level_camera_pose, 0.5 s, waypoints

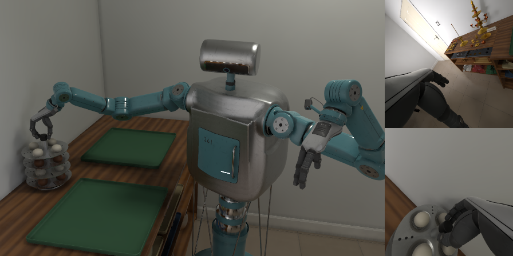R -623 613 1360, 0 100 0, -99 0 12, 34, tips 15 23 124, 21 71 125, 4 71 125. L 307 439 778, 0 100 0, 65 0 76, 96, tips 15 12 123, 21 -106 124, 4 -106 125. Base. Camera 841, 1 38 92, 100 -2 0
R344653590500600500401500512034t500500500i500500500m500500500 L577610445500600500565500576096t500500500i500500500m500500500 B500500500

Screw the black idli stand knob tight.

R344653590501600500439500421034t500499500
